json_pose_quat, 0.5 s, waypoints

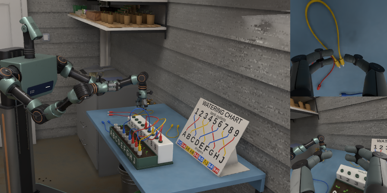R 675 16 345, 28 96 0, 96 -28 0, 28, tips 0 -23 129, 12 22 130, -12 22 130. L 597 485 45, 0 -1 -100, 82 -58 0, 23, tips 0 21 129, 12 -19 130, -12 -19 130. Base. Camera 1704 -1625 842, -44 85 -28, 89 46 2
{"right": {"position": [0.675, 0.016, 0.345], "rotation": [0.425, -0.563, -0.426, -0.566], "gripper": 0.028, "thumb": [0.000, -0.023, 0.129], "index": [0.012, 0.022, 0.130], "middle": [-0.012, 0.022, 0.130]}, "left": {"position": [0.597, 0.485, 0.045], "rotation": [0.003, 0.888, 0.460, -0.001], "gripper": 0.023, "thumb": [0.000, 0.021, 0.129], "index": [0.012, -0.019, 0.130], "middle": [-0.012, -0.019, 0.130]}, "base": [0.000, 0.000, 0.000]}

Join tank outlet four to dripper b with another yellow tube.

{"right": {"position": [0.676, 0.016, 0.345], "middle": [-0.012, 0.023, 0.130]}, "left": {"position": [0.605, 0.497, 0.006], "rotation": [0.000, 0.886, 0.464, 0.001], "thumb": [0.000, 0.021, 0.130], "index": [0.012, -0.019, 0.131], "middle": [-0.012, -0.020, 0.130]}}
